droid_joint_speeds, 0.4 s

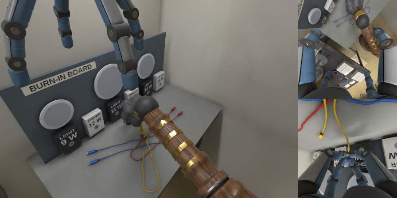R joints -76 66 80 88 -79 -52 -26, 827 46 91, 68 -30 -67, 72 47 52, 7, tips 0 -16 178, 16 4 177, 1 11 175, -11 -1 175. L joints 56 117 -67 95 -60 108 -41, 618 280 501, 0 0 -100, 0 -100 0, 195, tips 0 110 179, 110 0 179, 0 -110 179, -110 0 179. Torso joints 247. Camera 347 397 616, 57 -55 -60, -68 -73 2

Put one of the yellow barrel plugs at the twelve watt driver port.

[-0.11, 0.02, 0.00, 0.13, 0.63, 0.02, -0.89, 1.00, 0.000, 0.008, -0.004, -0.014, 0.001, -0.008, -0.001, -0.013, -0.008, 0.016, -0.001, -0.010, 0.00, 0.00, 0.00, 0.00, 0.00, 0.00, 0.00, 0.00, 0.000, 0.000, 0.000, 0.000, 0.000, 0.000, 0.000, 0.000, 0.000, 0.000, 0.000, 0.000, 0.002]
